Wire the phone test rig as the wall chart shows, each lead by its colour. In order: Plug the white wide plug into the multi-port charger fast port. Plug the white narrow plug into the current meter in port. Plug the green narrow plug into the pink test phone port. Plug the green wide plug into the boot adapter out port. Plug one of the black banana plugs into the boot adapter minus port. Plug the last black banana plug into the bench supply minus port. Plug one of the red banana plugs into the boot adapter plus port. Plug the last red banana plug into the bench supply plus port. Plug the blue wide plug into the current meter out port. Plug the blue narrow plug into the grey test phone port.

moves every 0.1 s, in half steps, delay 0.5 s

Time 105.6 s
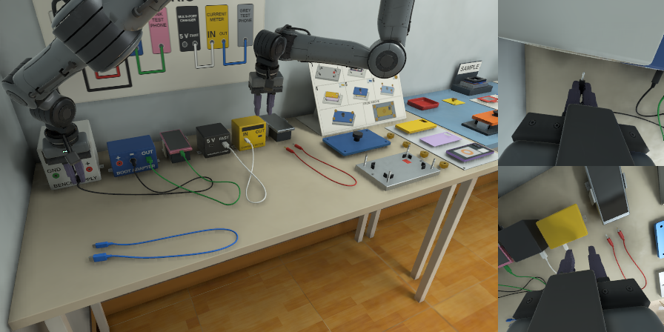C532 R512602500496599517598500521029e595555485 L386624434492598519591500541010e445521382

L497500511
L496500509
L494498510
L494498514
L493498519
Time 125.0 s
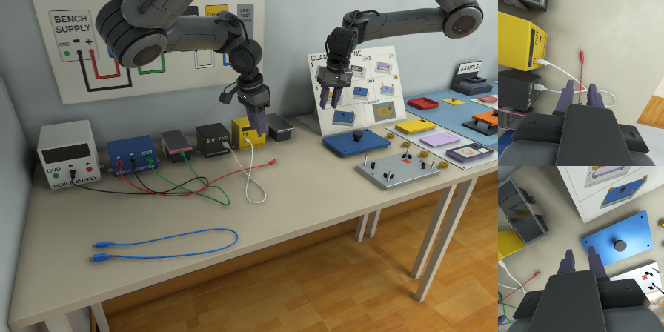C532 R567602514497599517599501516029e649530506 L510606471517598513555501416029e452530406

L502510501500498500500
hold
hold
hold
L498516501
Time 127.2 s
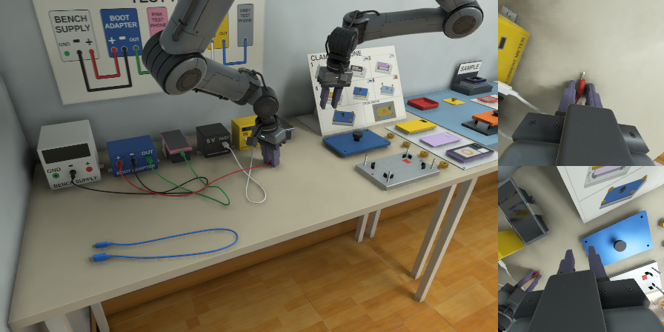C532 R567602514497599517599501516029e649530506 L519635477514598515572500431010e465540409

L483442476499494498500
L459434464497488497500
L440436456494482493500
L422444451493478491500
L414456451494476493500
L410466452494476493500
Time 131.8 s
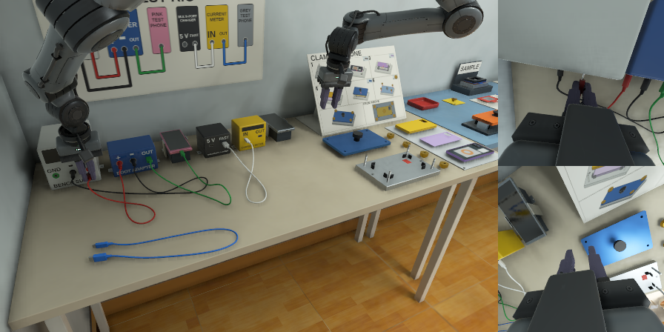C532 R567602514497599517599501516029e649530506 L393625441492598519591500541010e441515382

L494498514
L492498515
L494498514
hold
L496498507
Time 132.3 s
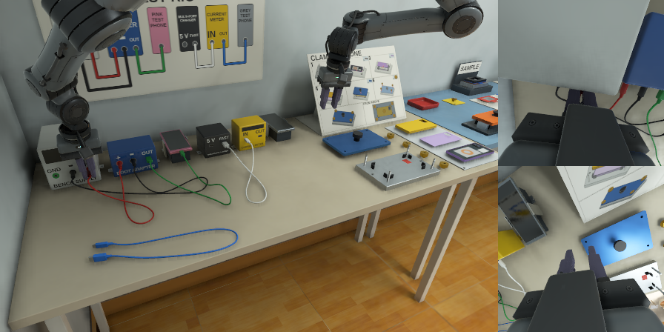C532 R567602514497599517599501516029e649530506 L392625443492598518591500541010e441516386

hold
hold
L494496514
L491496519
L488494524
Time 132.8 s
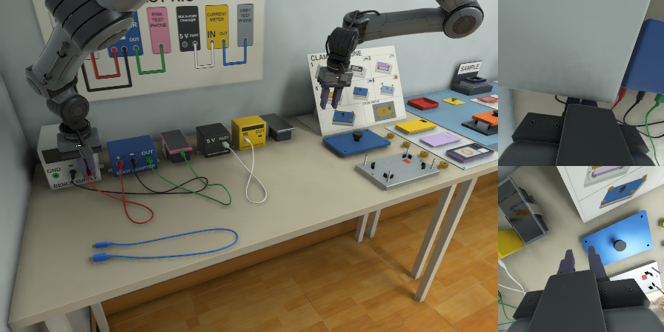C532 R567602514497599517599501516029e649530506 L391625444492598518591500541010e441516388

L487494528
L485494529
L488494526
L493496512
L497498505
L500498500
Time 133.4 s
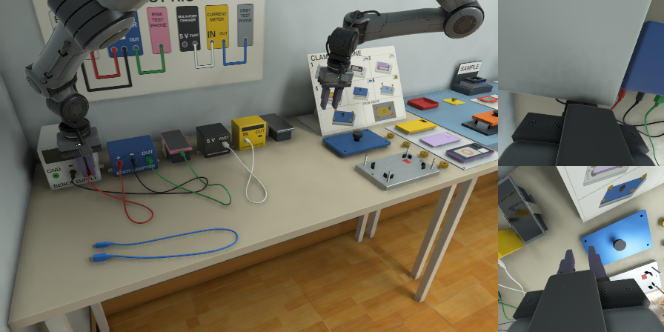C532 R567602513497599516599501516029e649530506 L391625445493598517591500541010e440516391

L501500496
hold
hold
L501498496500500500519
hold
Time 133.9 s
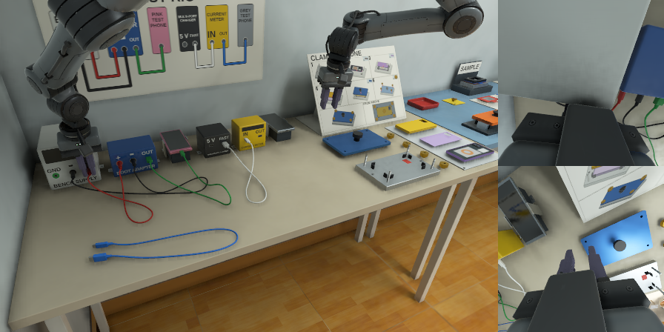C532 R567602514497599517599501516029e649530506 L390625446492598518591500541010e440516389

hold
hold
hold
hold
L500498500
L501480498
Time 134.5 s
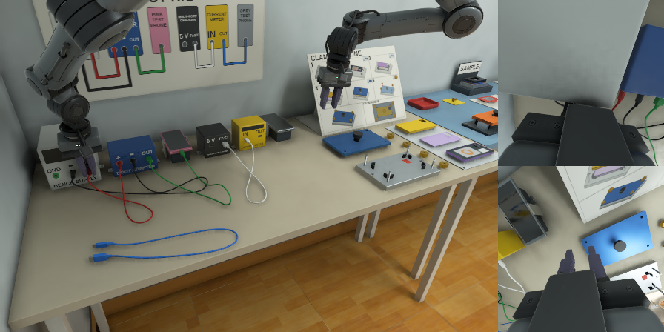C532 R567602514497599517599501516029e649530506 L390625445491598519591500541027e441516388

L504460491e489474466
L508440477500498500500
L515430463499494498500
L523450442501478496500
L527478426500460494500
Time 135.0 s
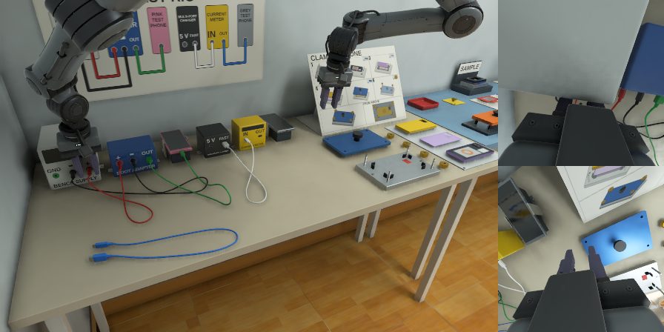C532 R567602514497599517599501516029e649530506 L391623445491598519591500541029e440515386

L532496419500454492500
L530502421500452492500
L528506422500452492500
L528510420499452490500
L528512420499452490500
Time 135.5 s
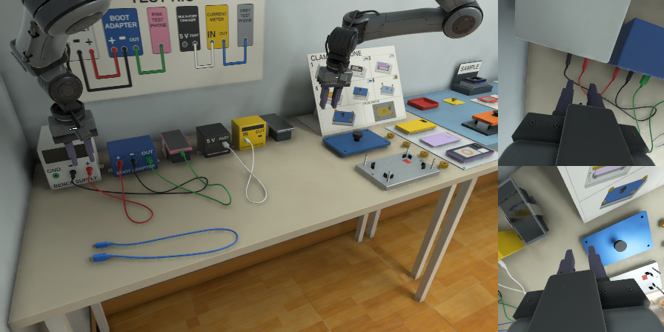C532 R567602514497599517599501516029e649530506 L396610432490598517583498556029e441506367

L530512421498452492500
L530514421498454492500
L530516421497454490500
L528518422495452491500
L528522422493452491500
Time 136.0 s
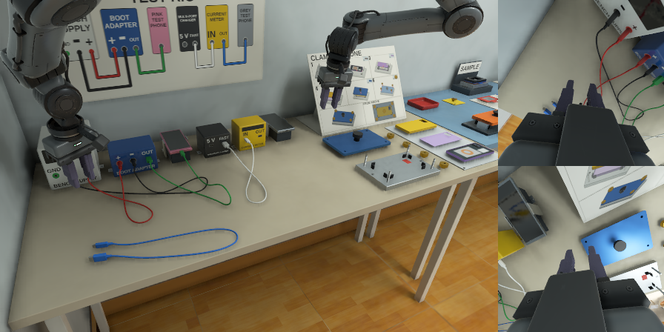C532 R567602514497599517599501516029e649530506 L404611410492599512548493588029e446501351

L531528423493454489500
L527532426492456492500
L520534445495468495500e502504499
Re499500498 L514532467497480497500
L505520488498490499500
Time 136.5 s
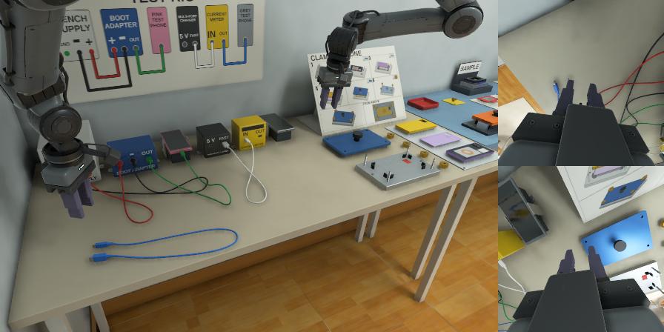C532 R567602514497599517599501516029e649530506 L413617386497600505499495600029e451495343

L503508495
hold
hold
hold
L500516500500502500500
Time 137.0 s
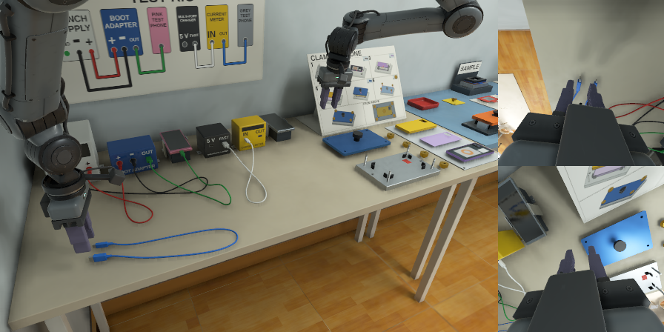C532 R567602514497599517599501516029e649530506 L418624375500600500476500597029e452497342

L501532502
L503538503500504500500
L501536502
L500528500
L500516500
L499508498
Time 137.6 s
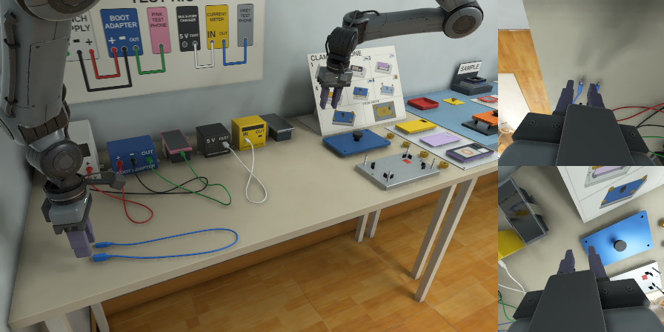C532 R567602514497599517599501516029e649530506 L418628375500600500477500597029e452500344

L500502500
hold
L500500500500500500471
hold
hold
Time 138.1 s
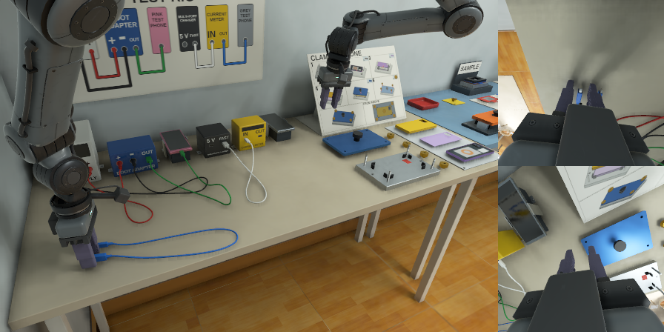C532 R567602514497599517599501516029e649530506 L417634375500600500478500598029e453505346

hold
hold
hold
hold
hold
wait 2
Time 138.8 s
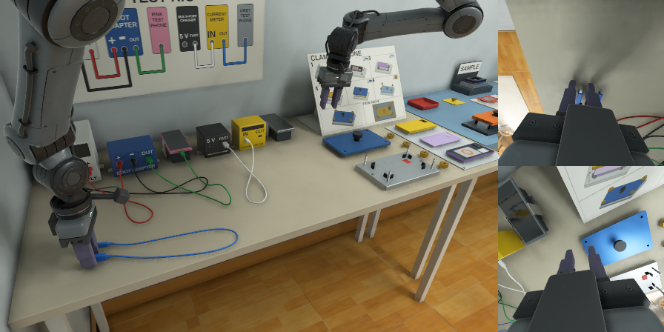C532 R567602514497599517599501516029e649530506 L418634375500600500478500598009e453505346

R476500482497492503500 L507472511504504499500
R448500460493484506500 L517446524508510500500
R427500445492480510500 L526438543513516503500
R418500437492478515500 L543442565519522501500
R420498441490476517500 L556454582523526500500
R417500440489476520500e445504596 L556464584525526501500
R416500436489476522500e442496597 L558470582525528501500
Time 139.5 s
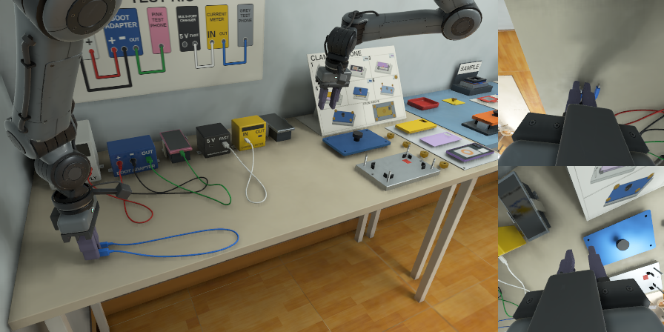C532 R562602510494599514597503522029e646534503 L420629378500600503482497598008e452500343

R419500439490476524500e445496573 L559474585525528499500
R421500439490476525500e447502550 L561478585523528500500
R419500439490478525500e451508532 L560482583523528500500
R417498440489480528500e452512515 L558484584523528500500
R417498440490480530500e457518501 L558486582523528500500
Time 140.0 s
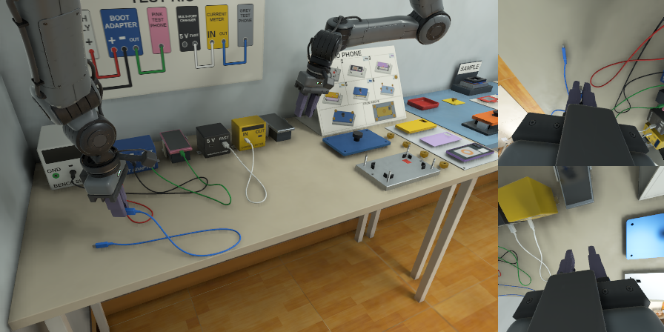C532 R536602491474596501587524544029e631537524 L435615402502597526509474596008e453491338

R420500441492480531500e459522493 L559488579523526500500
R420500441493482533500e459522486 L560488581523526500500
R420500443493484533500e459522480 L558488582522526498500
R421500445493484533500e458522474 L559488579522526498500
R421504445493486533500e455522471 L559492577522526498500
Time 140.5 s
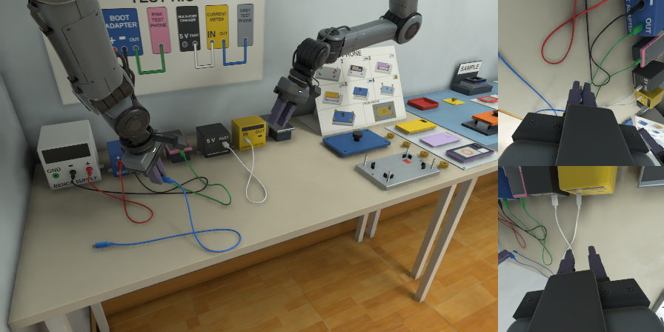C532 R514602473452586485567547557029e617540530 L452611425511589544534455583008e453496340

R426506448494488531500 L557494573522524496500
R439508461496492524500 L546494560517518495500
R458510474498494515500 L531496543512514497500
R478508487 L517498522506508500500
L507498509
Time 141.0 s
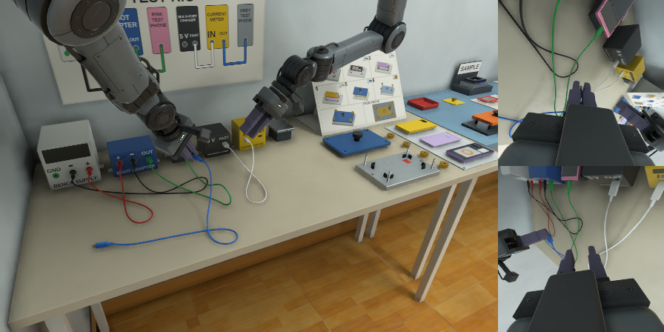C532 R494603459434569472543566561029e604547524 L466608445523579557550440563008e454507346

R500500500498500501500 L502500499
R500500500
hold
hold
R490506494
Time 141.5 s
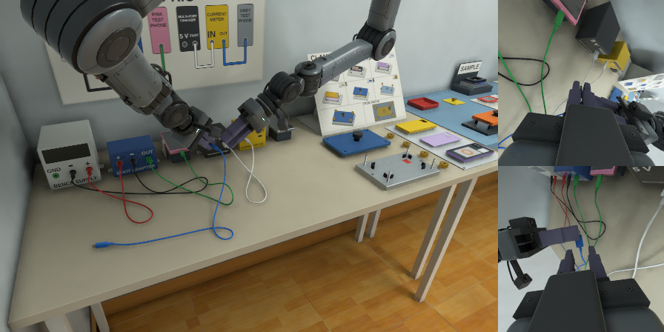C532 R485605452427560467531572562029e598550519 L474607456531573561555434550008e455514351

R481514491
R475518490
R475518490
R481514493
R490508494501500502500
R498506499
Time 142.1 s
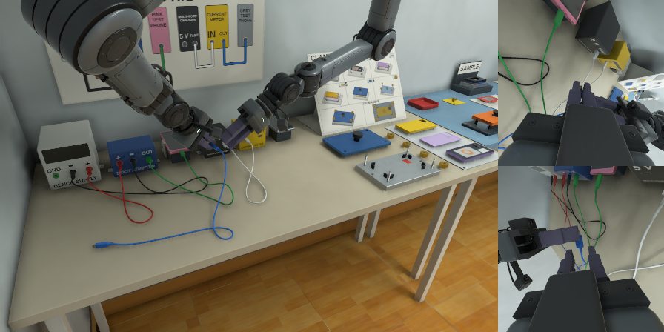C532 R483606451427560467531573561029e596550518 L474607455531573561555434551008e455514351

hold
hold
R500500500500500500471
R500500500
hold
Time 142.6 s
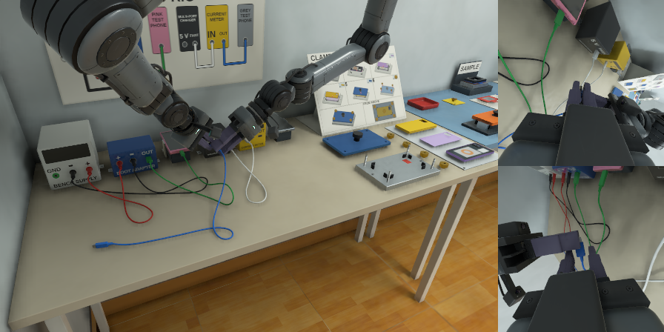C532 R478610449427559467531573562029e592551515 L474607455531573561555434551008e455514351

hold
hold
hold
hold
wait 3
L500500500499500498521
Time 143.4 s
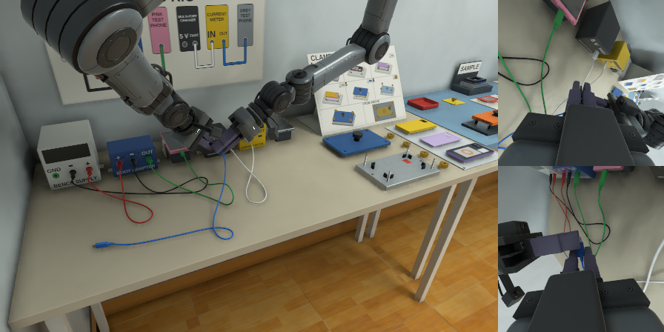C532 R478610449427559467530573562015e592551514 L474607455531573561555434551008e455514351

hold
hold
hold
hold
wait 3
L496494495
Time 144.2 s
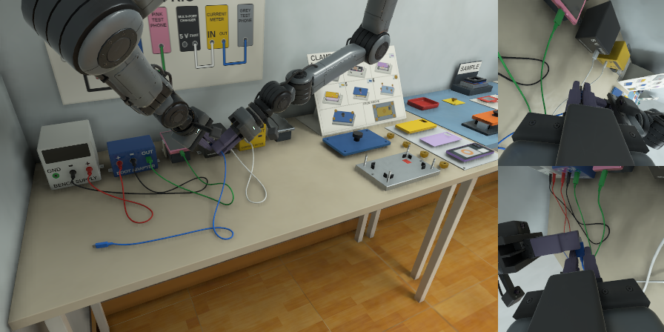C532 R478610449427559467531573562015e592551515 L474607455531572561555433551018e455514351

L492484488
L487472477501500502500
L485464469
R515502508502504493500 L484464465497500503500
R540504526508510483500e525496514 L485470467488498508500
R566506544513516473500e538492519 L487480475480494512500
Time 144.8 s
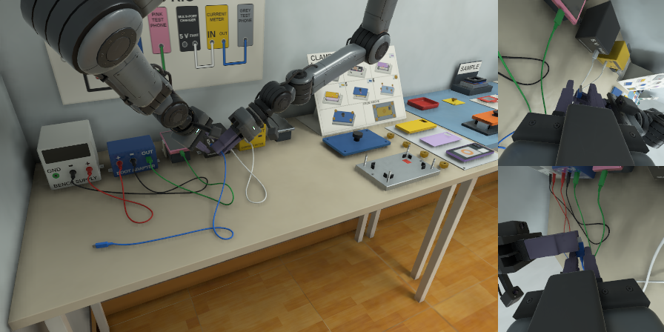C532 R478610450427559467531573562015e592551515 L473606455531572561555433551029e454512350

R582508556518520466500e545492514 L491494482477492515500
R587510559519524464500e544492511 L494502487476492517500
R587510561519524464500e536490511 L495504491476494517500
R587512561517524464500e527490515 L495506491476494517500
R583512562517524464500e515490519 L495508491476492519500e490520525
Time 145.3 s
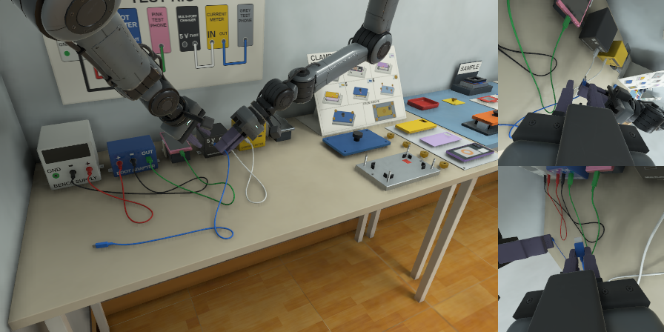C532 R486610455432569475543565563015e597551517 L469597445525579556557441557029e452501344

R582512563517524464500 L498508492476492517500
R578514564518524466500 L496508493476492517500
R570518566518524468500 L496510493476492519500
R564522567517522470500 L496510495476492519500
R547524560512518476500 L498508494478492517500
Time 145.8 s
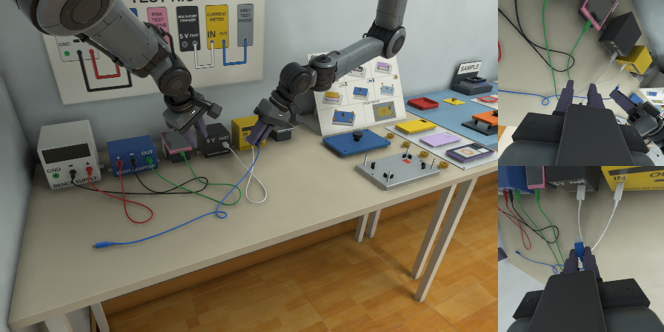C532 R508613470454589499571538559015e607548521 L467598442510592539560464571029e451504348

R526524549508512485500 L499506496483494513500
R508518529504506493500 L497504497488496508500
R499510513
hold
R500500500
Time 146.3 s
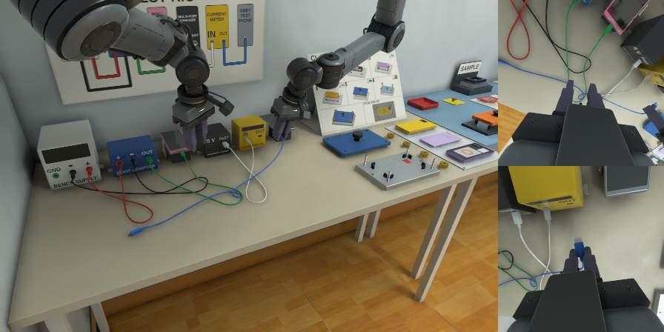C532 R528618490486597521590503544015e608545526 L466601440490598515558493581029e449515360

hold
hold
hold
hold
hold
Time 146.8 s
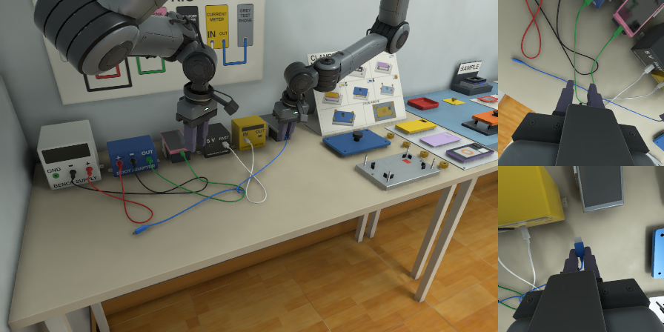C532 R529621493490597523591500541015e609546525 L466601440486599510556500583029e449518365

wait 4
R496500499
R477504492
R457510487 L500500500
R443520491
R445528503
R462522513
R478512518
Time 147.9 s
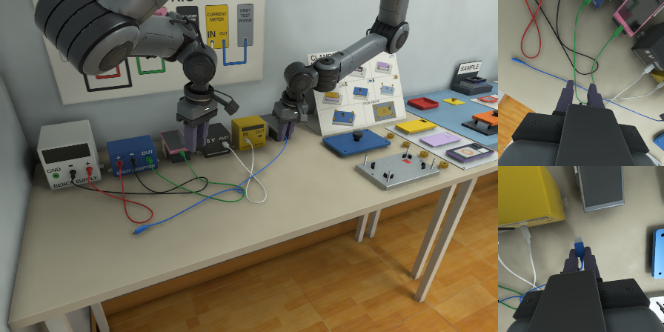C532 R527621493490597524591500541015e607547523 L466601440486599510556500583029e449518365

R488504518
R493500512
R494500510
R496500509
R497498511
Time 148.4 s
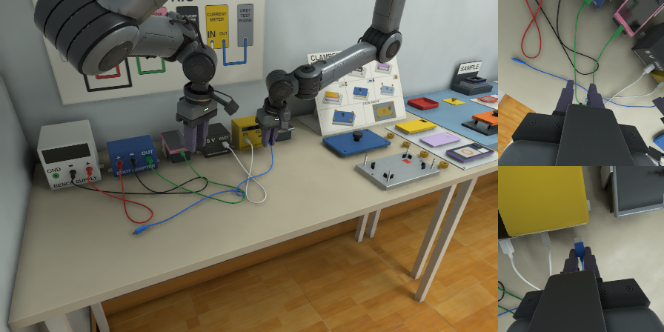C532 R515627495490597523591500541015e601551515 L466601440486599510556500583029e449518365

R495498512
R493498512
R493498512
R493498512
hold
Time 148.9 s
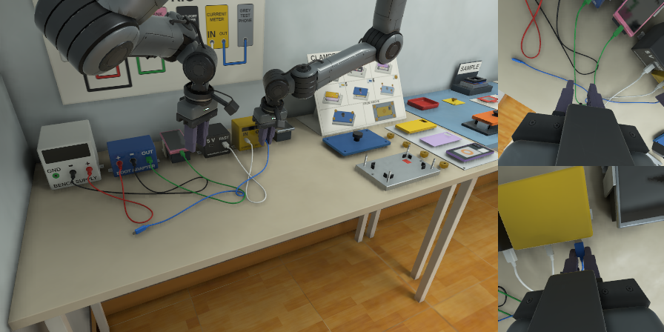C532 R514627497490597523591500542015e601551514 L466601440486599510556500583029e449518365

hold
hold
R494498514
R491496519
R490496524
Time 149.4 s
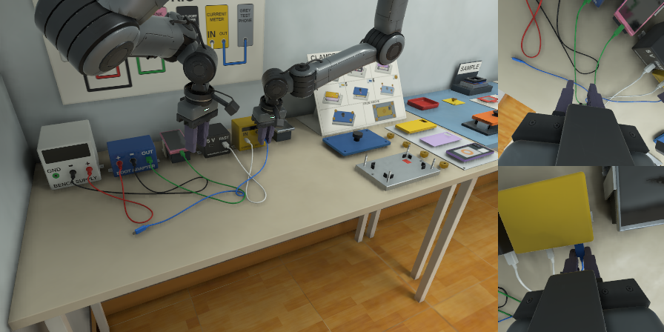C532 R514627498490597523591500542015e601551513 L466601440486599510556500583029e449518365

R488496526
R487494528
R491494519
R495496512
R499500504
R501500498
R503500495
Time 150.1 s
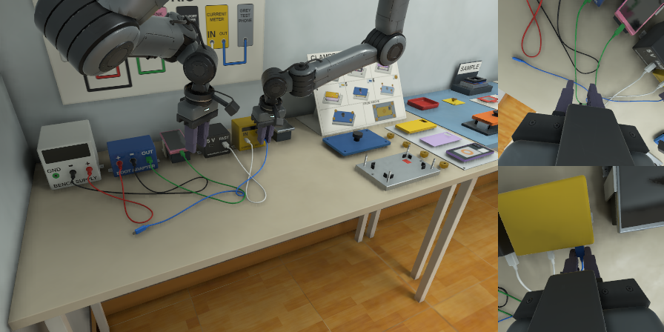C532 R513627499491597522591499542015e602552511 L466601439486599510556500583029e449518365

R502500493
hold
hold
R502500493500500500514
hold
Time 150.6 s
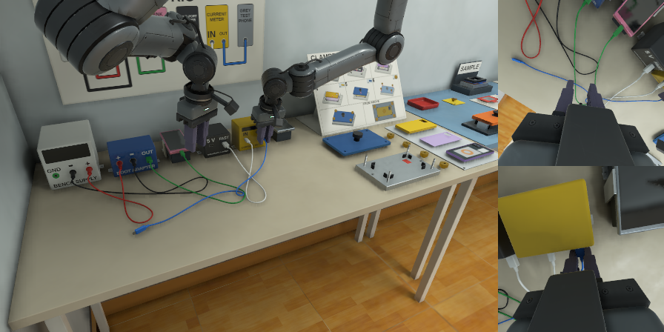C532 R513627499490597523591500541015e601551513 L466601440486599510556500583029e449518365

hold
hold
hold
hold
R500498500 L496502493498508501500
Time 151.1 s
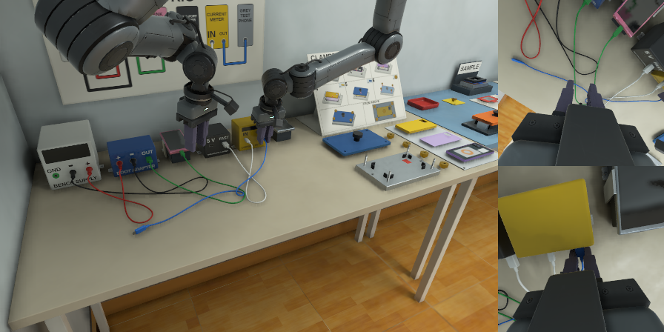C532 R513627499489596524591500541017e601551514 L466601440486599510556500583029e449518365

R502494499 L486506481496522501500
R500492500 L477510469492534502500
R499490498 L470512460490544503500
R500490500 L467512457490548503500
R502488499 L467514455492550500500
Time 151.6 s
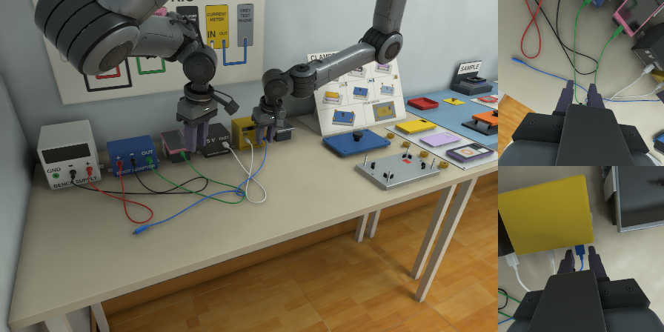C532 R513627498489597524591500541029e601551514 L466601440486599510558500581029e449518364

R501488498 L467514457492550500500
R501488498 L467514457492550500500
R501488498 L469516457492550500500
R503488495 L469516457492550500500
R503488495 L467518457491550498500
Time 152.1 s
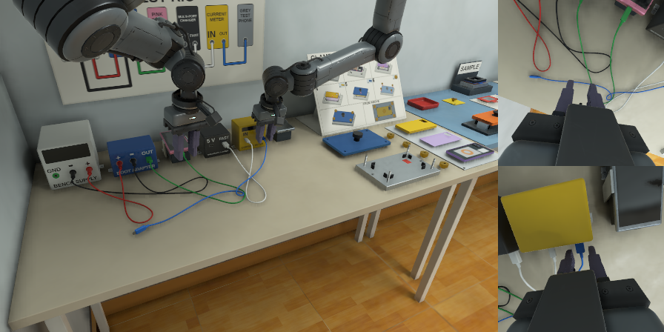C532 R514624498489597524591500541029e601551515 L458605429488599507586507551029e448509355

R501486496 L467518457493550498500
R501486496 L467518457495550497500
R502486493 L469520457495550497500
R503486495 L469522457495550497500
R503486495 L469524457495550495500
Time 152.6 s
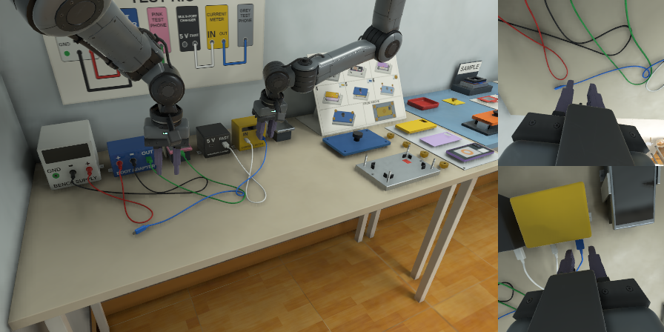C532 R514621497489597524591500541029e601550517 L450609418491599504599509509029e448501349

R504486493 L467526457495550495500
R504486493 L468530459496550495500
R502488493 L473534464497544497500
R503490495 L480536474499530496500
R501494498 L490530486499518498500
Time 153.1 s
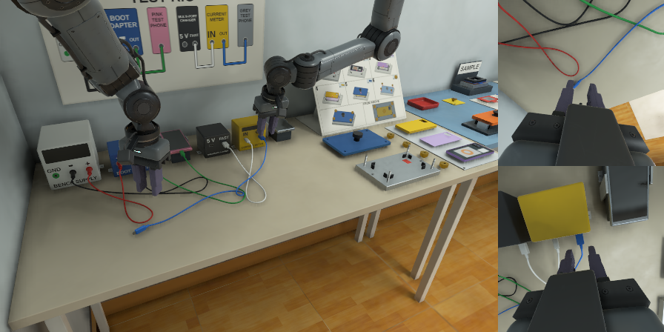C532 R515617496489597524591500541029e601549519 L441615406495600502592505461029e449497346

L496514495
hold
hold
L500500500
R500498500
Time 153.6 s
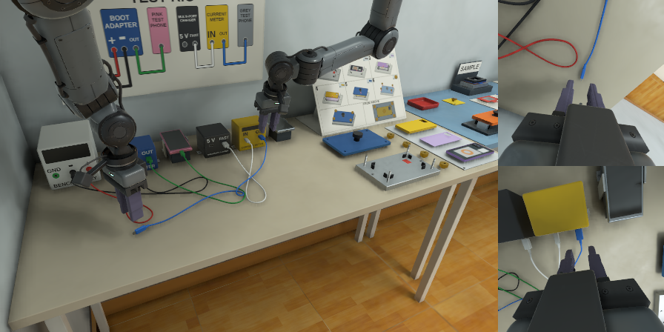C532 R515613494489597524591500541029e600549521 L434624396500600500570500428029e449499347

hold
R500500500 L500508500e494500508
L499524498500504500500e495512514
L498534501500504500500
L501538498500504500500
L499532498
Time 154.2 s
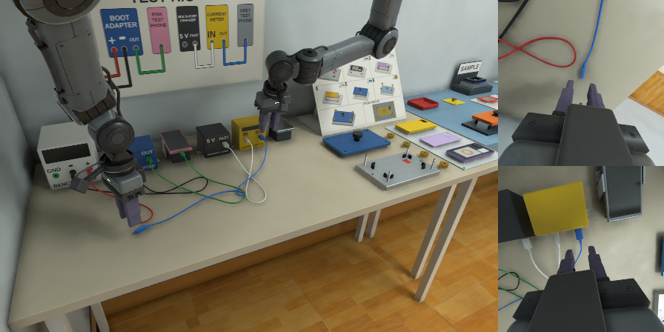C532 R515613494489597524591500541029e600549521 L434625396500600500570500428029e449499347

L498522499
L498512501
hold
hold
L500500500500500500471
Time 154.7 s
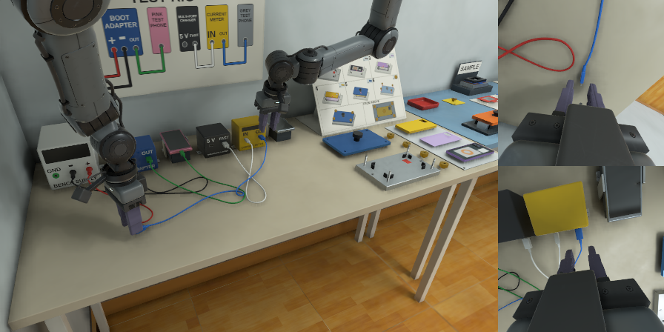C532 R515613494489597524591500541029e600549521 L434632395500600500567500426029e449504351

hold
hold
hold
hold
hold
hold
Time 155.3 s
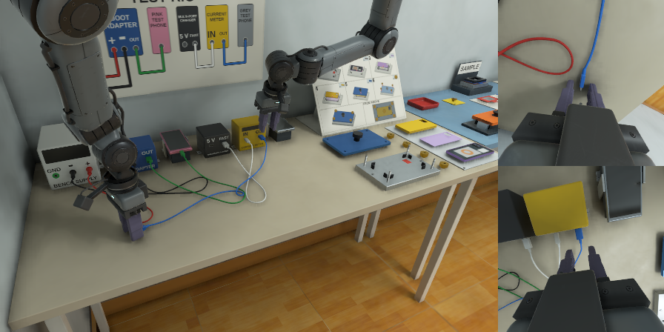C532 R515613494489597524591500541029e600549521 L434635395500600500567500426029e449506351

hold
R495486489497494511500 L508470506502504499500
R490474478492488523500 L521440517506510498500
R489474468488482532500 L541434534513522496500
R484478459485478537500e553484512 L562440551519532493500
R485480452483476538500e557486503 L577450562523536494500
R482480449481474536500e558486492 L578460566526540495500
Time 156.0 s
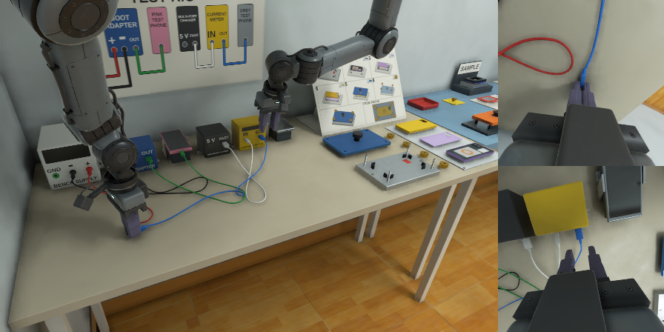C532 R515613494488596523591501542029e601548522 L434634396500600500567500426006e449504350

R484484442478472533500e550486493 L582470565526540497500
R486486440475470530500e534486503 L581474567526540497500
R487488437472468526500e514490513 L581480569527540499500
R487490437468466521500 L581482567527538501500
R488494435466464513500 L582486565525538501500
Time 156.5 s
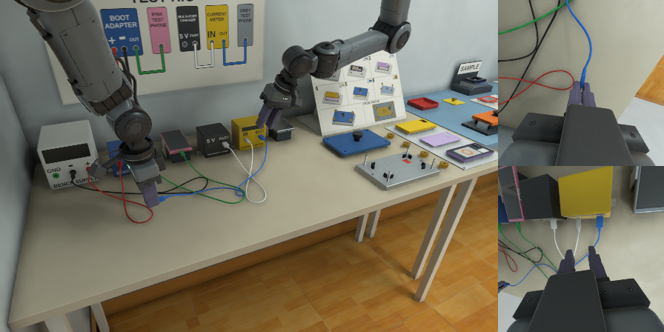C532 R511606483455589505576535555029e615545523 L449617409506599516545512412006e449495344

R488496435467464507500 L580488565526538503500
R488500433466464503500 L578490564526536503500
R488504435467466501500 L574490558524534504500
R487508445473474499500 L561492548519528503500
R486510458483482498500 L544496533513520503500
